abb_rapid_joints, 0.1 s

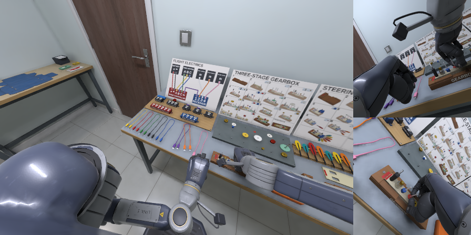R joints 40 83 -111 118 32 -72 81, 444 -112 27, 7 -11 -99, 98 19 5, 1, tips 17 34 106, 19 55 108, 7 44 64, -10 42 58, -22 41 52. L joints -75 -18 3 117 -83 -73 86, 373 18 70, 76 -7 -65, -65 -9 -75, 0, tips 21 -44 80, 18 -48 125, 6 -43 74, -10 -40 66, -22 -38 60. Torso joints 509. Base. Camera 106 34 573, 64 31 -70, 43 -90 0
T_ROB_R: MoveAbsJ [40.1,83.3,-110.8,118.5,31.9,-71.9,80.9], vmax, fine, tool0;
T_ROB_R: g_MoveTo 0.6;
T_ROB_R: Set_thumb [17.2,34.2,106.4];
T_ROB_R: Set_index [18.6,55.4,108.4];
T_ROB_R: Set_middle [6.9,44.4,64.4];
T_ROB_R: Set_ring [-9.8,41.9,57.6];
T_ROB_R: Set_little [-21.8,41.3,51.9];
T_ROB_L: MoveAbsJ [-74.5,-17.7,3.0,116.8,-82.5,-72.6,86.3], vmax, fine, tool0;
T_ROB_L: g_MoveTo 0.0;
T_ROB_L: Set_thumb [20.8,-43.9,80.3];
T_ROB_L: Set_index [17.6,-48.3,124.6];
T_ROB_L: Set_middle [6.2,-43.1,74.2];
T_ROB_L: Set_ring [-9.9,-40.4,66.2];
T_ROB_L: Set_little [-22.3,-38.3,60.1];
Set_torso [508.6];
Set_base [0.0,0.0,0.0];

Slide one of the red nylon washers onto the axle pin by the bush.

T_ROB_R: MoveAbsJ [40.2,82.8,-111.4,118.3,31.1,-71.7,81.1], vmax, fine, tool0;
T_ROB_R: g_MoveTo 0.0;
T_ROB_R: Set_thumb [17.6,38.0,104.5];
T_ROB_R: Set_index [19.0,51.7,106.0];
T_ROB_R: Set_middle [6.9,44.5,64.4];
T_ROB_R: Set_ring [-9.9,41.7,57.6];
T_ROB_R: Set_little [-21.5,41.3,51.8];
T_ROB_L: Set_thumb [21.4,-44.4,80.9];
T_ROB_L: Set_index [16.9,-49.2,125.1];
T_ROB_L: Set_middle [6.1,-42.8,74.8];
T_ROB_L: Set_ring [-9.9,-40.6,66.1];
T_ROB_L: Set_little [-22.4,-38.6,60.6];
